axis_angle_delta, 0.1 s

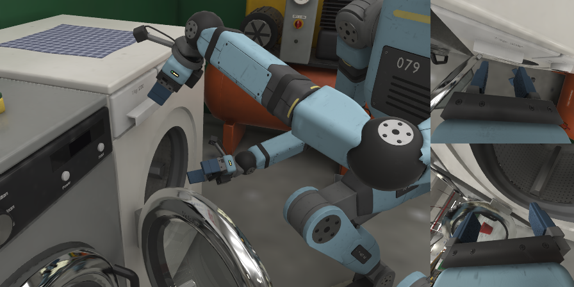R 441 -438 491, 99 6 8, 10 -70 -71, 94. L 592 -320 815, 34 -50 -80, -64 -74 19, 50. Camera 872 441 1112, -43 -77 -47, -88 46 4

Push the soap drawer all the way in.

right position: 0.0 0.0 0.0
left position: -3.0 3.0 1.0; rotation: 0.96 0.26 0.02 0.3; gripper: 8.0
